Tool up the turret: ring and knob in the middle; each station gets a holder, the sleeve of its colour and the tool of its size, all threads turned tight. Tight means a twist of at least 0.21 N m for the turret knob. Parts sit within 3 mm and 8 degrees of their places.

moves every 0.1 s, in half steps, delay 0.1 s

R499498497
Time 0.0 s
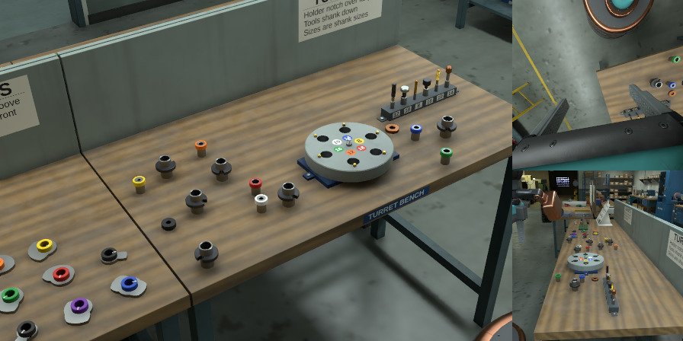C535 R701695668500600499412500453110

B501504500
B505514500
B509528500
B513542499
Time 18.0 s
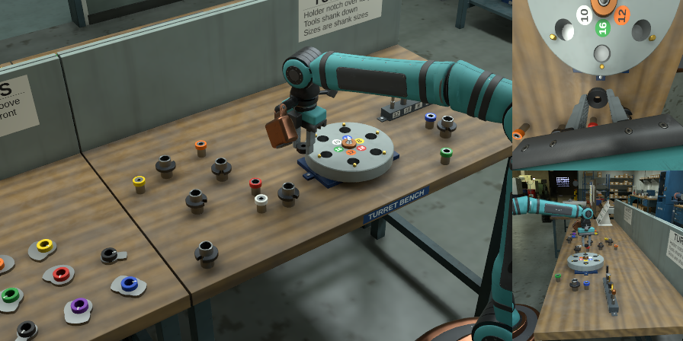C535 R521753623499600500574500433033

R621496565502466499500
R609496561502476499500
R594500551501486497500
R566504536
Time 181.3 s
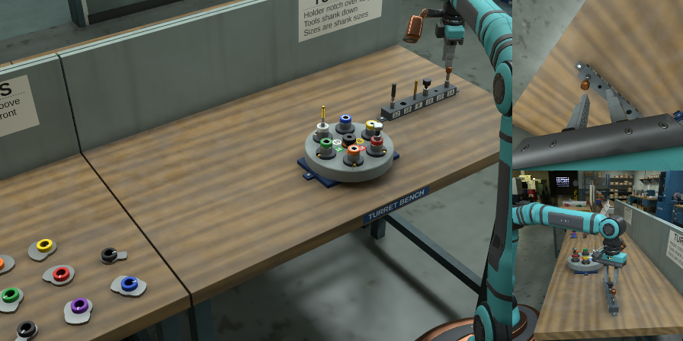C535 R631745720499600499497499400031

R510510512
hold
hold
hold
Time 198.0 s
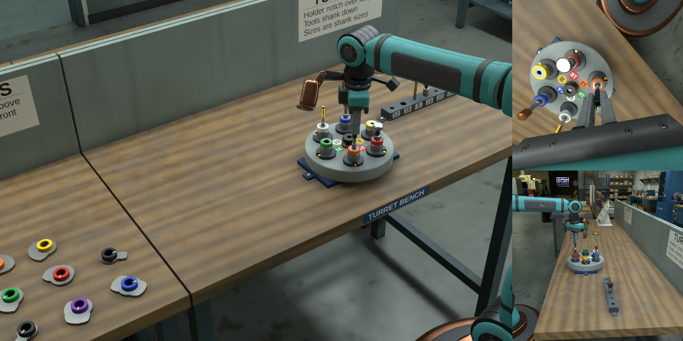C535 R551739620500600500497500400011

hold
R502500500500500500514
hold
hold
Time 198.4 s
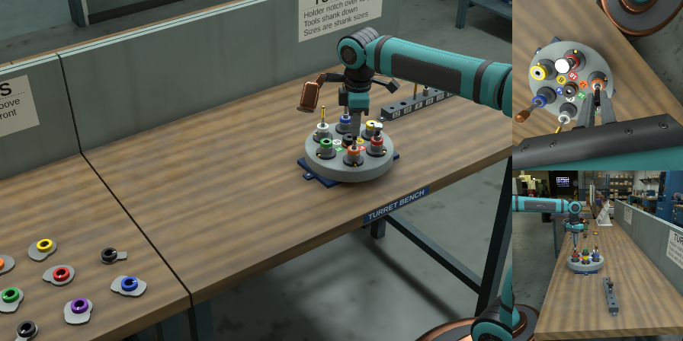C535 R551740620500600500497500400017

hold
R502494498
R502476498
R502454498
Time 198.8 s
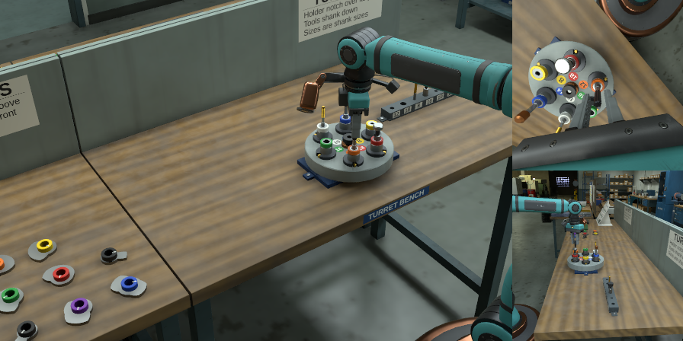C535 R551740620500600500497500400025

R504430504
R510420514500500500496
R529442541
R548474571
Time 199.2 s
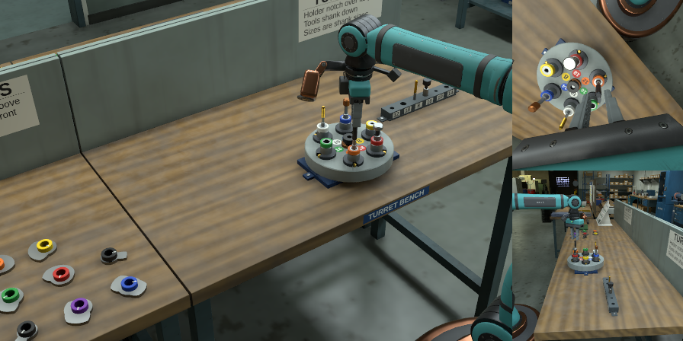C535 R551731621500600500497500400021

R564506596
R573520608
R577524614
R579526614
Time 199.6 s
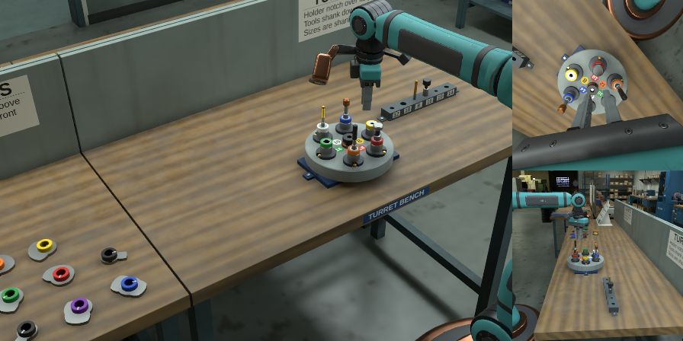C535 R560729635500600500497500400021

R579526616
R577528616
R577528616
R577528614
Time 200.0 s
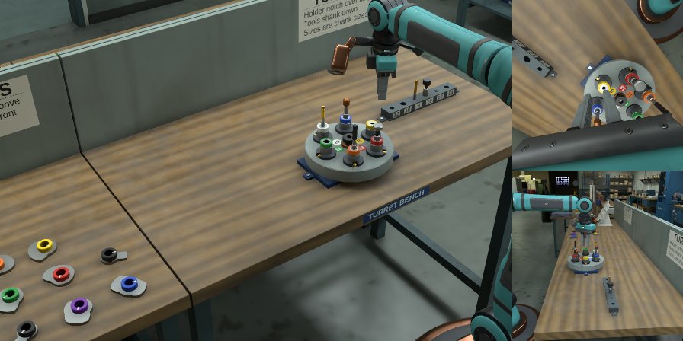C535 R571733653499600500497500400021

R577526614
R577526614
R577526616
R577528616
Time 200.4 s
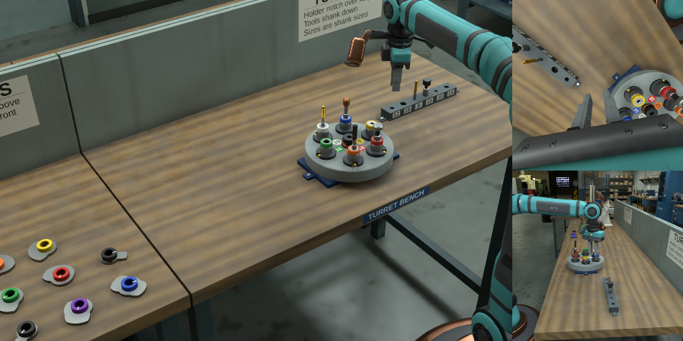C535 R586738675499600500497500400021

R577528616
R575526612
R566524600
R556522585
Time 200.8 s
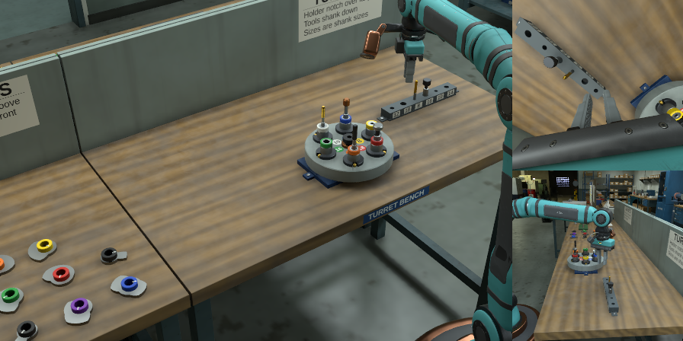C535 R597743693499600500497500400021

R539522559
R525520533
R510512514
hold
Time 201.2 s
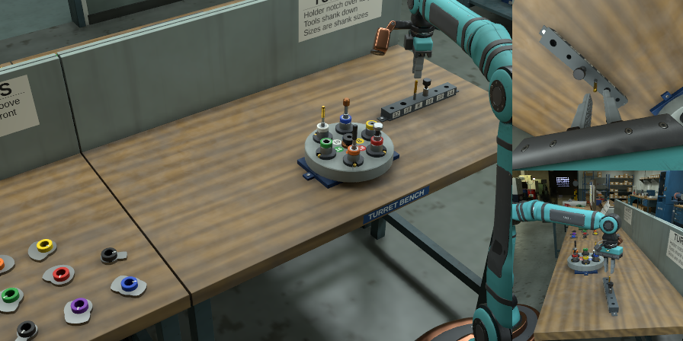C535 R607748707499600500497500400021

hold
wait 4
R498498496
hold
R498496496
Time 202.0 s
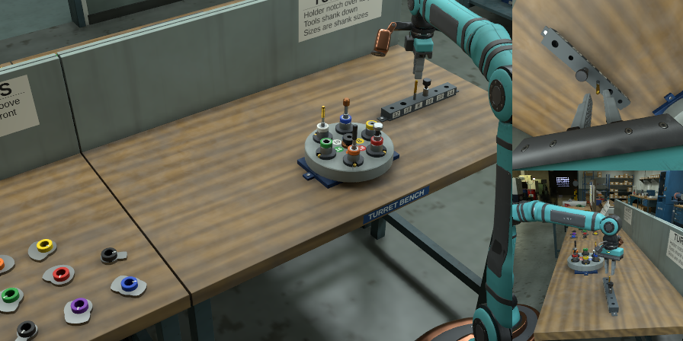C535 R607749708500600500497500400021

R498496498
hold
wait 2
R500512496
R500526496
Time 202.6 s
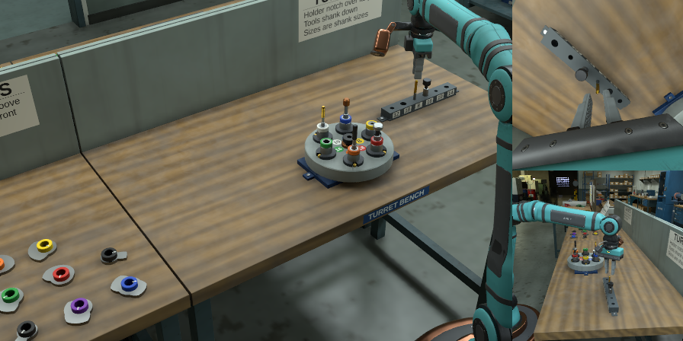C535 R607749708500600500497500400021

R500538498
R500540498
R500532498
R498524496
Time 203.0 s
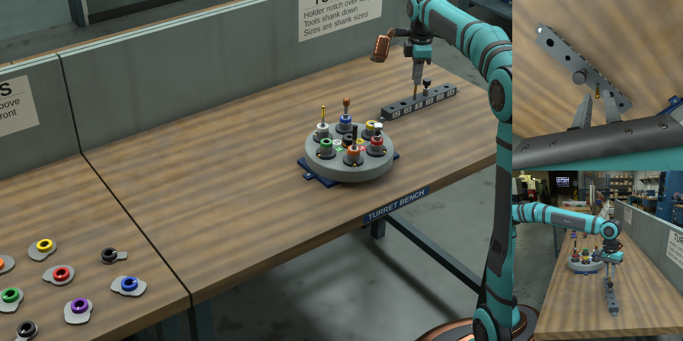C535 R607754708500600500497500400021

hold
hold
R500498498
R500498498500500500479
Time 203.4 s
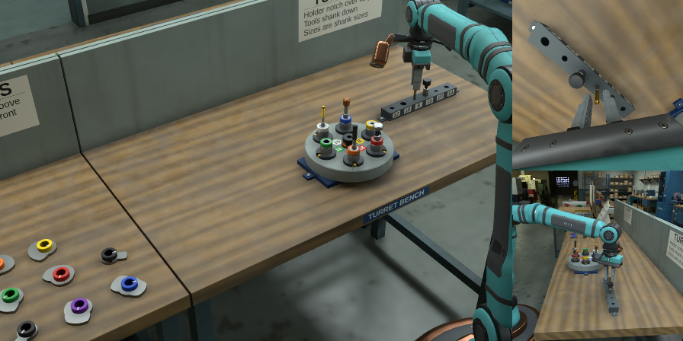C535 R607758708500600500497500400021

hold
hold
hold
R500494498
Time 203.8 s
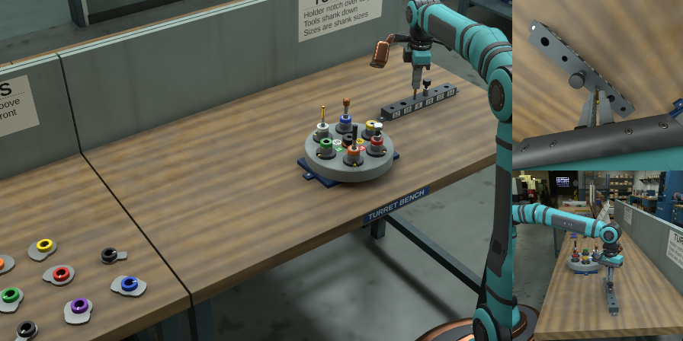C535 R607758708500600500497500400007

R500478498
R500458498
R498424494
R494400488
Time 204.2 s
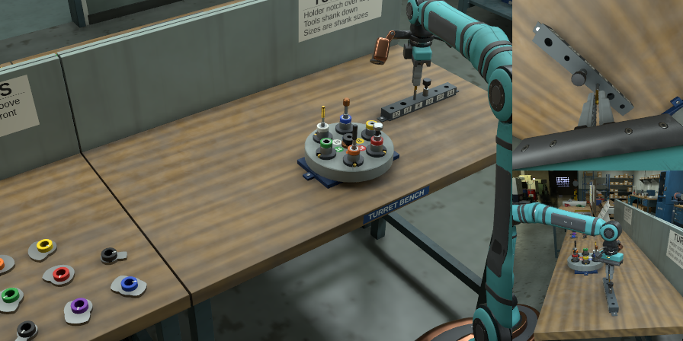C535 R607754708500600500497500400007

R479392469
R465404447
R446432423
R435456406
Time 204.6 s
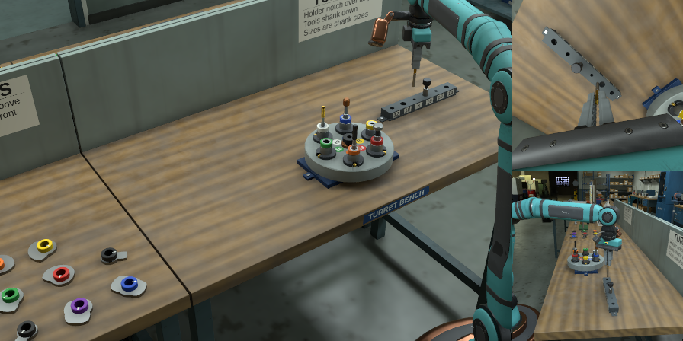C535 R603737702500600500497500400007

R427480396
R427488392
R427492392
R427492392
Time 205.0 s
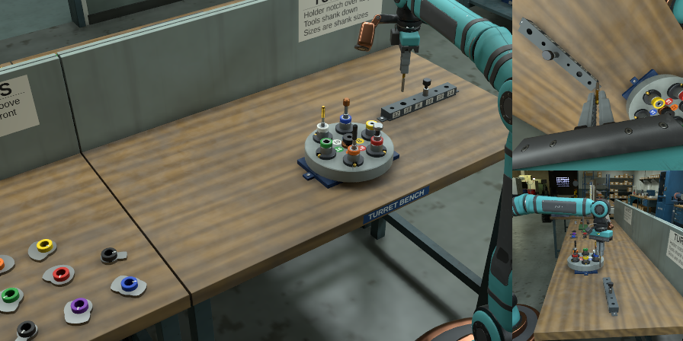C535 R591734685500600500497500400007

R427492392
R427492392
R427492392
R429494396
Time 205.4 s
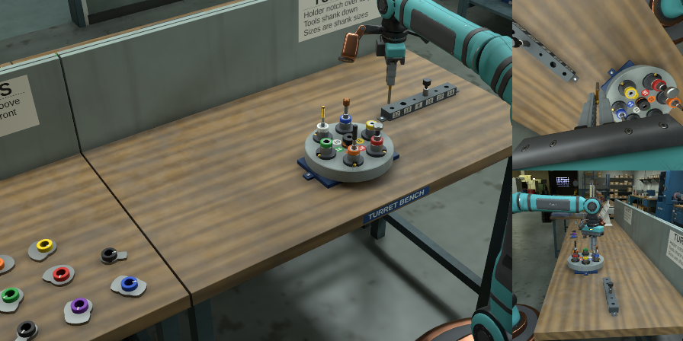C535 R578733667500600500497500400007

R437496408
R448500424
R464504447
R479508467
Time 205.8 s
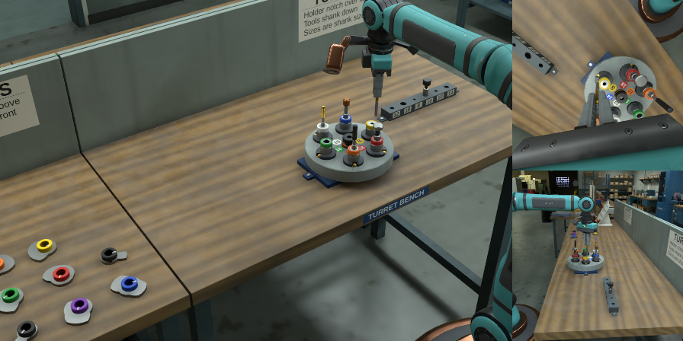C535 R568733652500600500497500400007

R492506484
hold
R500500496
hold
hold
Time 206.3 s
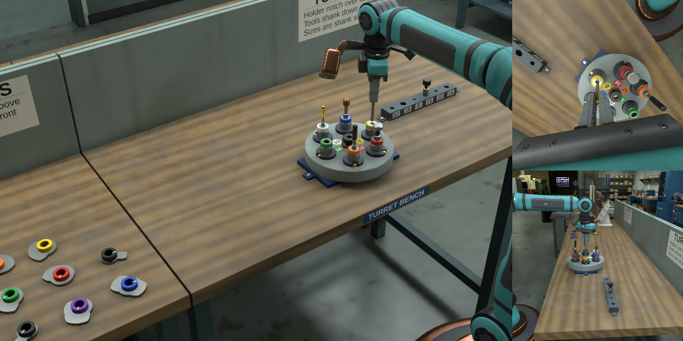C535 R566734649500600500497500400007

hold
hold
hold
R504498500
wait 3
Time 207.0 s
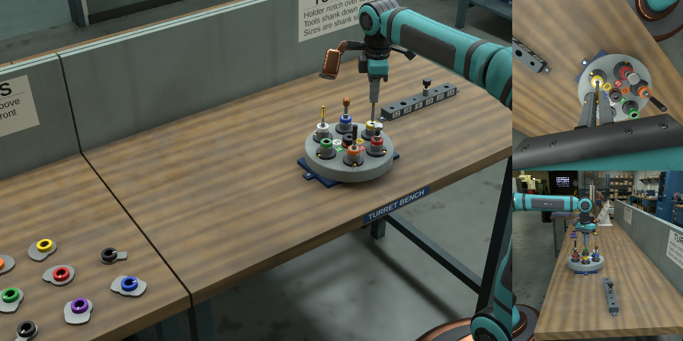C535 R566734650500600500497500400007

hold
R502502498
R500506498
R500514498
R500522500
R502536500
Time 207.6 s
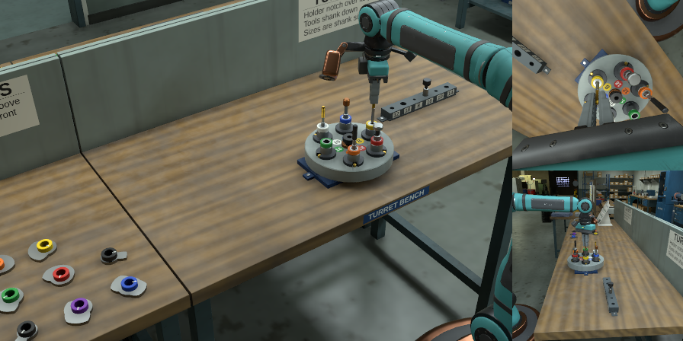C535 R566735649500600500497500400007

R502546500
R502542498
R500530498
hold
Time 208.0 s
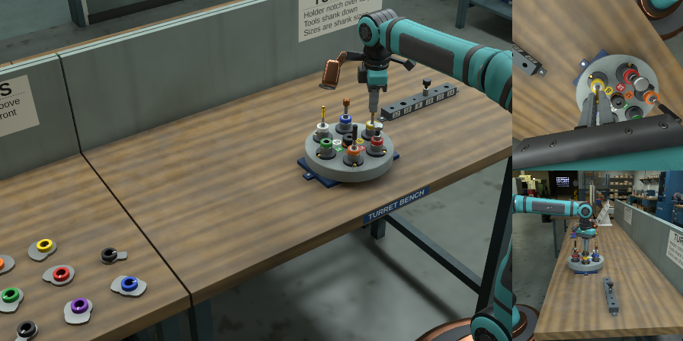C535 R566742650500600500497500400007

hold
hold
R502498498500500500514
hold
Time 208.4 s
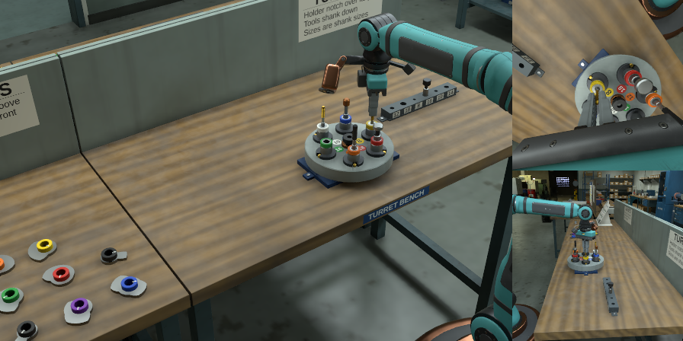C535 R566744650500600500497500400007

hold
hold
R500494498
R500476498
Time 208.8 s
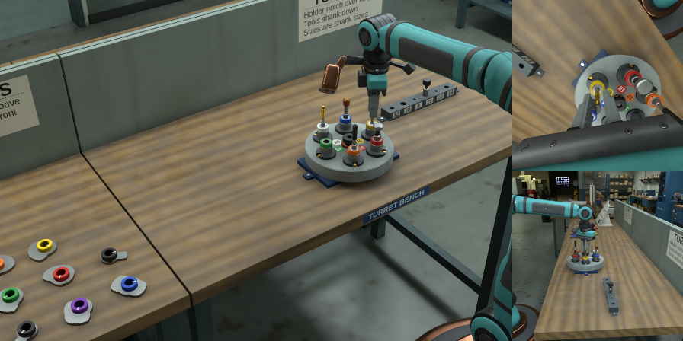C535 R566744650500600500497500400021

R502454500
R508428506
R517418518500500500516
R539434547
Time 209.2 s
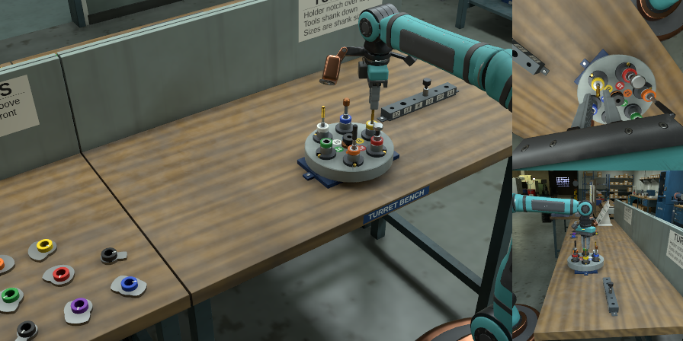C535 R567736650500600500497500400021

R562466576
R579500598
R585522604
R587532604
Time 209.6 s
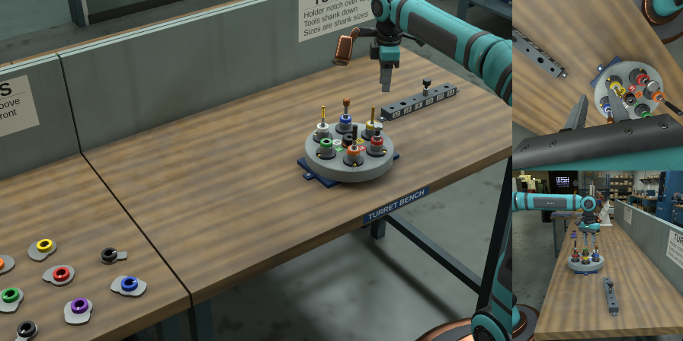C535 R575731661500600500497500400037

R587538606
R587538606502500500500
R587540606
R586540606
